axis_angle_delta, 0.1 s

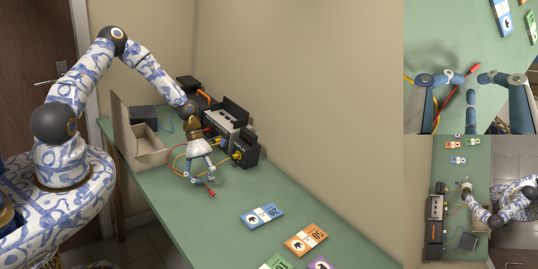R 407 -265 33, -21 -54 -82, -95 -8 30, 27, tips 0 -21 132, 19 11 133, -18 11 133. Base. Camera -314 -730 745, 70 49 -52, 60 -80 6

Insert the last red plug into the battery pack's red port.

position: -0.2 -1.2 -1.1; rotation: 0.67 -0.22 0.70 0.7; gripper: 2.7; thumb: 0.0 0.1 0.0; index: 0.0 0.0 0.0; middle: 0.0 0.0 0.0
base: 0.0 0.0 0.0
